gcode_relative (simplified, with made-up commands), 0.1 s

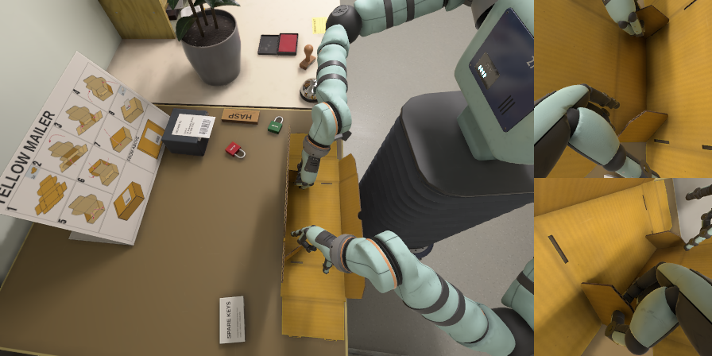R 470 65 40, 39 -25 -89, 15 97 -21, 0, tips 15 28 90, 17 40 90, 5 38 52. L 464 270 87, 26 20 -94, -61 79 0, 62, tips 13 11 103, 14 -92 103, 5 -36 63. Base. Camera 520 371 680, 5 -44 -90, -100 4 -7

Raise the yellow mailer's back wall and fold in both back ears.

T1 G91 G1 X0.0 Y0.0 Z0.0 A0.0 B0.0 C0.0 S0.2
T2 G91 G1 X-13.3 Y3.8 Z4.7 A-1.1 B0.1 C-2.5 S61.6
T2 M100 (index) -0.7 2.5 0.4
